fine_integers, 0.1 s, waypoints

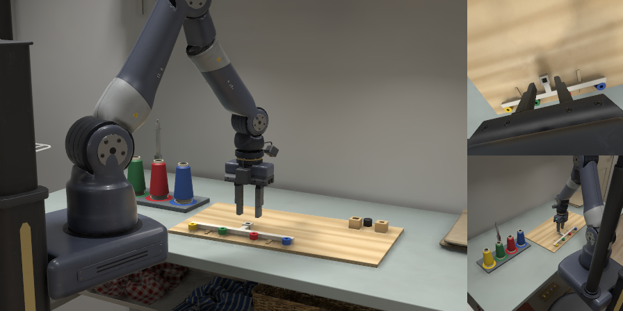R 437 -79 59, 0 0 -100, 28 -96 0, 39. Camera -758 -1106 544, 73 65 -21, 67 -74 0
43727,-7878,5940,31092,4364,-34,3877

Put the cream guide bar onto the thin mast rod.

43601,-7813,5248,31077,4337,-28,3877
